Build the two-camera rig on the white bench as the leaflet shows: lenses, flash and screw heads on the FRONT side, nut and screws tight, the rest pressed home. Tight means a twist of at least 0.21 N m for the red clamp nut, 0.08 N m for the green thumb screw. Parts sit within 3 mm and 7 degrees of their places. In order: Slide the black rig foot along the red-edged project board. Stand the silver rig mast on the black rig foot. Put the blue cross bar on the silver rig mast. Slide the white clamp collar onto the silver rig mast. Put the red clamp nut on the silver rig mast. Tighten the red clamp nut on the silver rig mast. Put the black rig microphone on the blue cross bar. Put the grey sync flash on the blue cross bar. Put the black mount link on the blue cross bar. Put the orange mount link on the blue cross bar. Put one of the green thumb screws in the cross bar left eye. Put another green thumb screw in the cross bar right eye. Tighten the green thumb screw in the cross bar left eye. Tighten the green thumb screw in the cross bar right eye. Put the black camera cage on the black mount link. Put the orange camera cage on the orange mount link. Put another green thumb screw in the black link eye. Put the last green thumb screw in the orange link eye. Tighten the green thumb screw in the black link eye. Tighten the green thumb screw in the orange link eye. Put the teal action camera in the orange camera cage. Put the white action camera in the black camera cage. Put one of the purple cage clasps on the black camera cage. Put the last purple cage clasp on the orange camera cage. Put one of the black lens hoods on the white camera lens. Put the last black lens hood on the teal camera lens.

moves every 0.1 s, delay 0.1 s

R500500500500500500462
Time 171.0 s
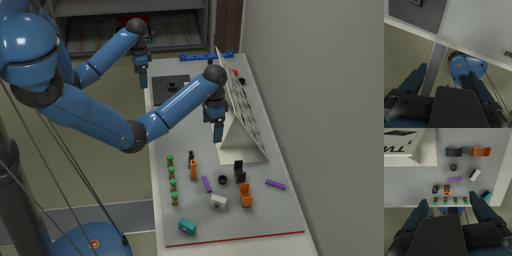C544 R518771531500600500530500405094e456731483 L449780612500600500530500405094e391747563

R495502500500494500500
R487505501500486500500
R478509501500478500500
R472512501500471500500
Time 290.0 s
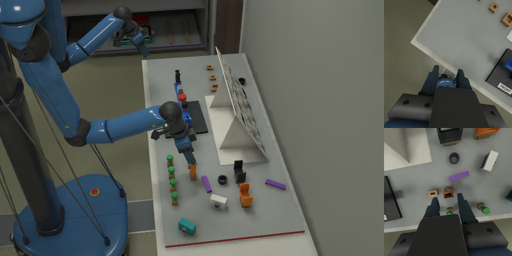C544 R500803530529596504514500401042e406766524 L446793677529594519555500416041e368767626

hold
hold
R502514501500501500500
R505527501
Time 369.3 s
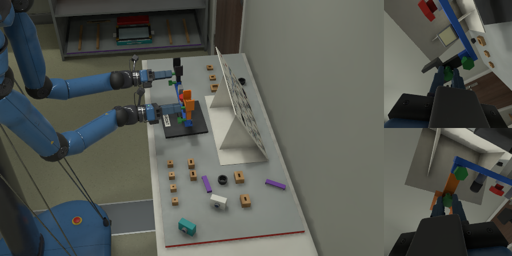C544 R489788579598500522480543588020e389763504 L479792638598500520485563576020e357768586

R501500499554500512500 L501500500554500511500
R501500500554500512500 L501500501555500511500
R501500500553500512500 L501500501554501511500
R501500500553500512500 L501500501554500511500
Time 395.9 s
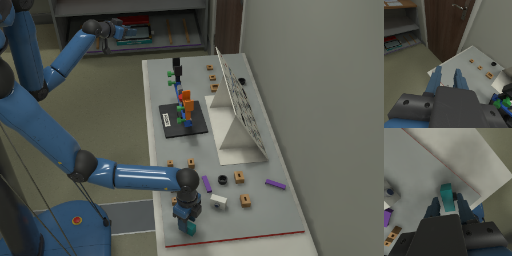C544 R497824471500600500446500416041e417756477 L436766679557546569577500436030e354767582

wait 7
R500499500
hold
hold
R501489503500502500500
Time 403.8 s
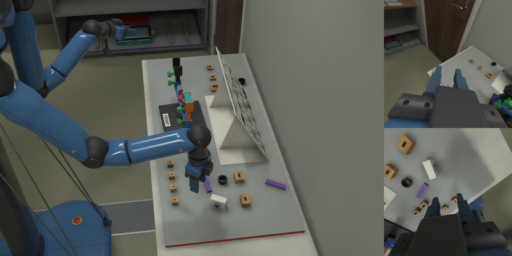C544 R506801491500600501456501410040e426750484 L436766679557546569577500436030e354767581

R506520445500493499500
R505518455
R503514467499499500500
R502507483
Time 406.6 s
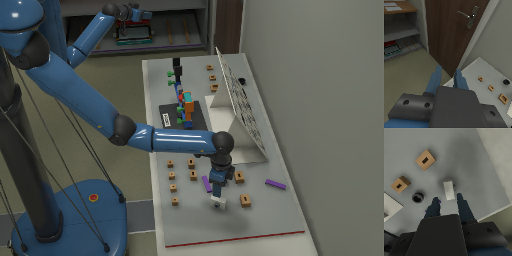C544 R524812498500600500466500406040e445748509 L449765713556545569578500437030e369767616

R502527498
R502528499
R502522500
R500513501
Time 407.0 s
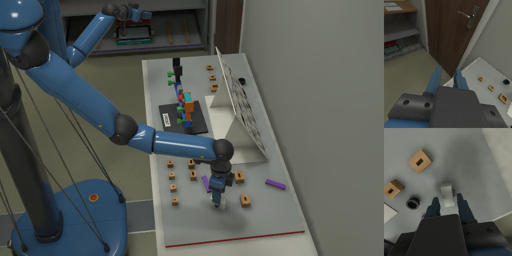C544 R524820497500600500466500406040e447746508 L449765714556545569578500437030e369767616

R500504501
hold
R501501501500500500472
R501501501
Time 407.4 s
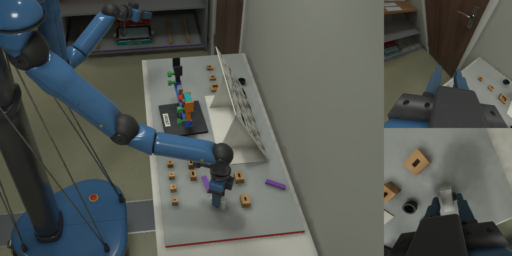C544 R524823497500600500466500406040e447746508 L449765713556545569578500437030e369767616

hold
hold
hold
hold
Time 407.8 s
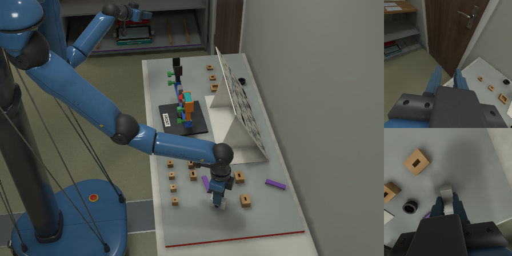C544 R524823497500600500466500406023e447746508 L449765714556545569578500437030e369767616

hold
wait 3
R502502502
R502502503
hold
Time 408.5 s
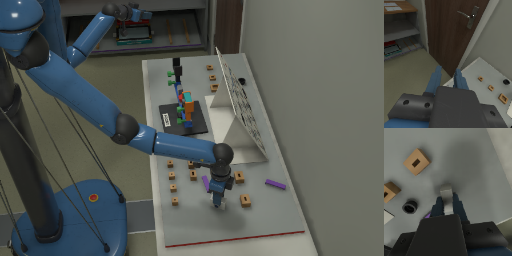C544 R524823497500600500466500406023e448745508 L449765714556545569578500437030e369767616

hold
R501492505500502500500
R500482512500504500500
R499476529500506500500
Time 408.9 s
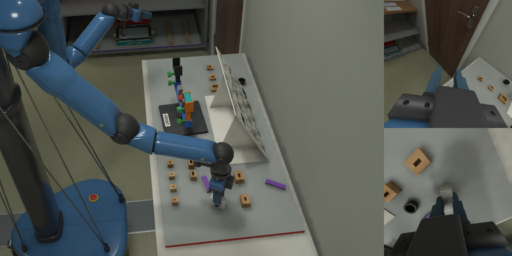C544 R524822498500600500465500407023e447746508 L449765714556545569578500437030e369767616

R496475546500509500500
R495475556500510500500
R495478559500509500500
R495478560500509500500
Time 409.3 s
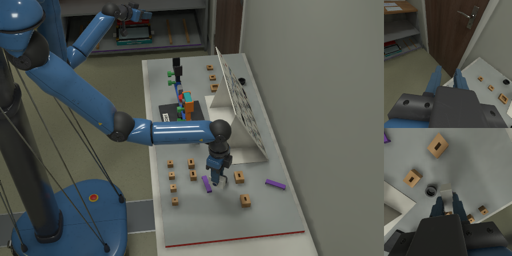C544 R522811516501600500453500412023e443750516 L449765714556545569578500437030e369767616

R494478560500509501500
R494478559501509501500
R493478559501509500500
R492477560501508500500
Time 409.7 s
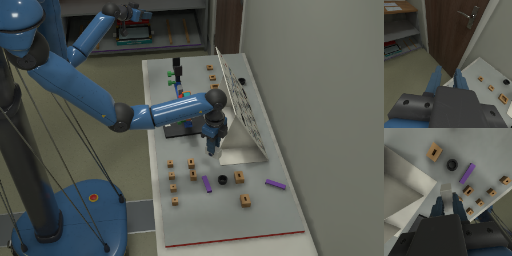C544 R520801542500600500442500419023e442749526 L449765714556545569578500437030e369767616

R492476560500508500500
R491476559500509501500
R491476559501510501500
R490476558501510500500
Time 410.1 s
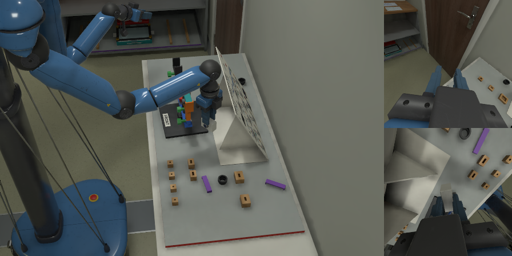C544 R515790568500600500431500427023e443745538 L449765714556545569578500437030e369767616

R489476558500510500500
R488475558500510500500
R487474557501510500500
R485475556501511500500
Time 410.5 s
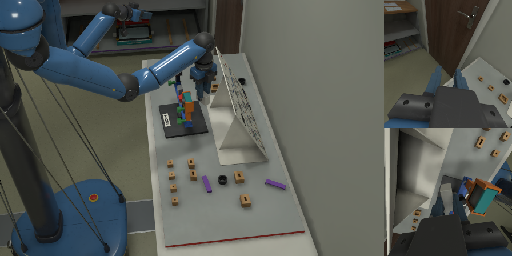C544 R510779593501600500421501439023e445737552 L449765714556545569578500437030e369767616

R483475556501512501500
R481475556501512501500
R478475554500513500500
R473479552500515500500
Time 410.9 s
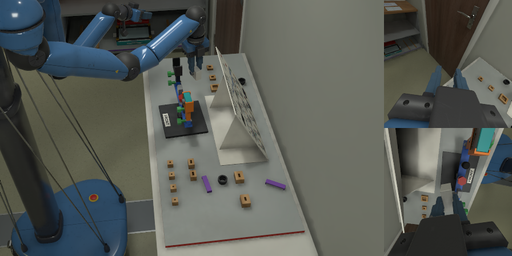C544 R502767618500600502411501454023e445726566 L449765714556545569578500437030e369767616

R469484548501516501500
R470498534501515501500
R476512519500511500500
R488518508500506500500
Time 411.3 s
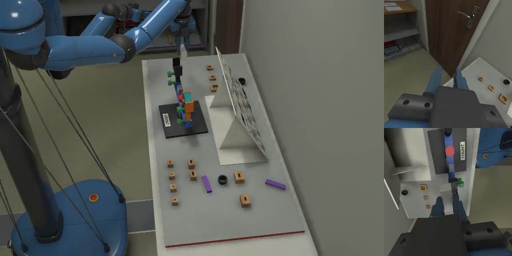C544 R489760637500600502403500476023e440719577 L449765714556545569578500437030e369767616

R497516503
R502510501
R502504502
hold
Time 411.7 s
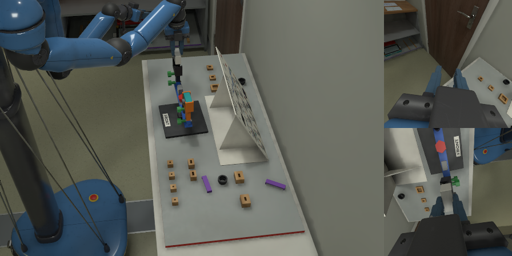C544 R485766638500600502402500481023e437722577 L449765713556545569578500437030e369767616

hold
hold
hold
R502502502
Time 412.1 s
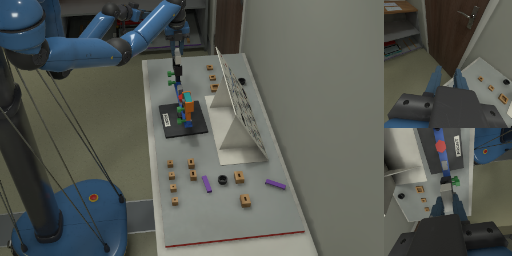C544 R485766638500600502402500481023e437722577 L449765714556545569578500437030e369767616

hold
hold
R502501502
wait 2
R501505502500500501500
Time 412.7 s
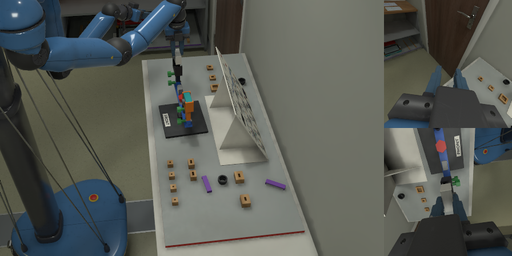C544 R485767638500600502402500481023e437722577 L449765714556545569578500437030e369767616

R501510502
R501515502501500501500
R502517502
R502519502
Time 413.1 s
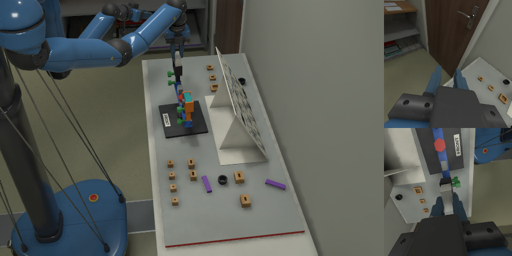C544 R485771638499600503402499481023e437722576 L449765714556545569578500437030e369767616

R501520503
R501519503
R501515502
R502508502
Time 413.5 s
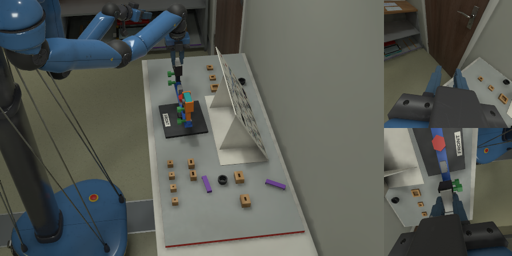C544 R485779639498600503402499481023e437723576 L449765714556545569578500437030e369767616

R502504502
hold
hold
hold
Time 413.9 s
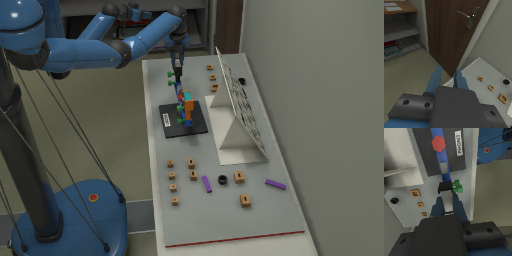C544 R485780639499600503402499481023e437723576 L449765714556545569578500437030e369767616

hold
R501502502499500500510
hold
hold
R502502502
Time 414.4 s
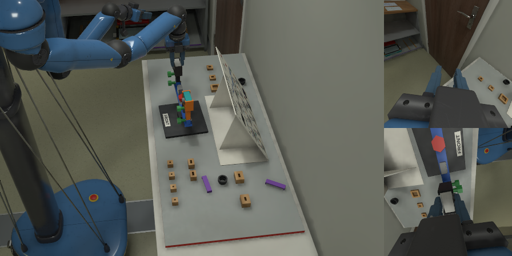C544 R485780639499600502402499481033e437723576 L449765714556545569578500437030e369767616

R503500502500499500540
R504489501500497500540
R507478498500494500540
R520475488500485499528
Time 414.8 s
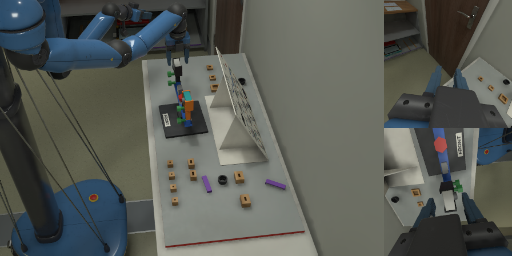C544 R485776638499600502403499478069e437723576 L449765714556545569578500437030e369767616

R534477476500475499500
R541483466500469499500
R543490459499466499500
R540498453499465499500
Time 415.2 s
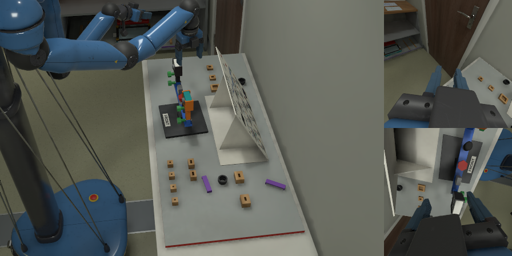C544 R500767626500600503418501442089e443722571 L449765714556545569578500437030e369767616

R534504450499465500500
R527511447499465500500
R522515445499466499500
R516521444499469499500
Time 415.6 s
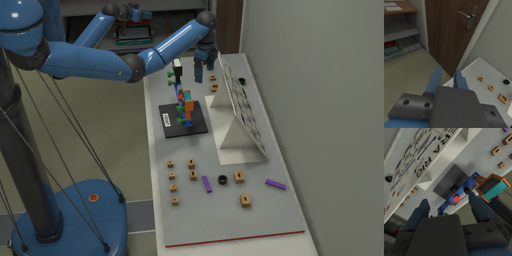C544 R513769602500600502459501409090e450726560 L449765714556545569578500437030e369767616

R512525444499471500500
R507528445499473500500
R504530446499476500500
R501532446499480500500
